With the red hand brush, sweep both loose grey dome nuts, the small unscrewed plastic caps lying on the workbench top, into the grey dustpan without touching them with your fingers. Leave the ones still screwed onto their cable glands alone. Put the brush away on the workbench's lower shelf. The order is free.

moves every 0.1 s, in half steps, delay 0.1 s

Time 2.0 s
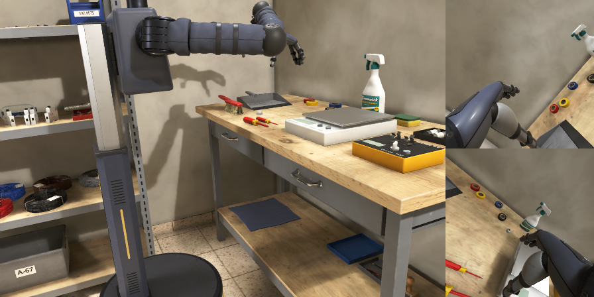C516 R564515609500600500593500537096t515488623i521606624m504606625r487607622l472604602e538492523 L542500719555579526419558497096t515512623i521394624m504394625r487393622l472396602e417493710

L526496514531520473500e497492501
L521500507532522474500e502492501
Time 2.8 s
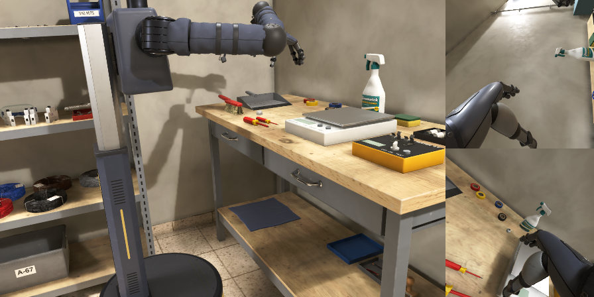C516 R564515609500600500593500537096t515488623i521606624m504606625r487607622l472604602e538492523 L550500719589536528455564562096t515512623i521394624m504394625r487393622l472396602e419489710

L497536451557548488500e531490497
L491546445559552491500e539486496
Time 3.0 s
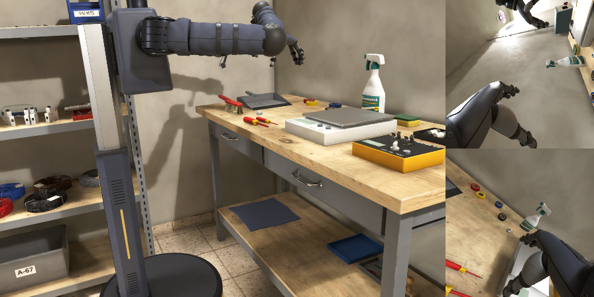C516 R564515609500600500593500537096t515488623i521606624m504606625r487607622l472604602e538492523 L551502715594528521466555577096t515512623i521394624m504394625r487393622l472396602e422488710

L483554443561556497500e540482494
L475560450561558501500e542476494
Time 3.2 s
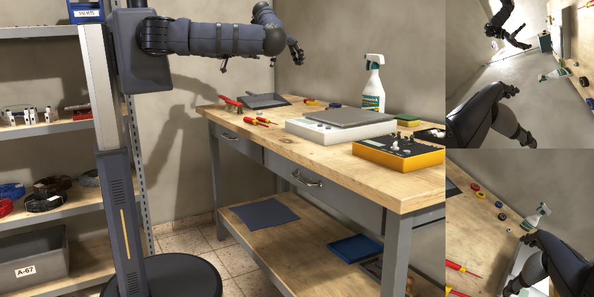C516 R564515609500600500593500537096t515488623i521606624m504606625r487607622l472604602e538492523 L549509706598521504490530595096t515512623i521394624m504394625r487393622l472396602e426487710

L465564460559558505500e546476491
L455564473554558509500e542474489
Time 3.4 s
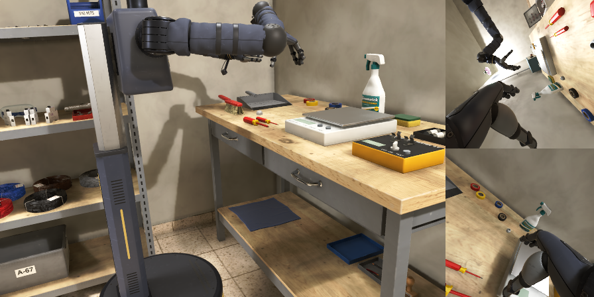C516 R564515609500600500593500537096t515488623i521606624m504606625r487607622l472604602e538492523 L546516701597523488511507599096t515512623i521394624m504394625r487393622l472396602e430484709

L449560488551558514500
L443552503548554520500
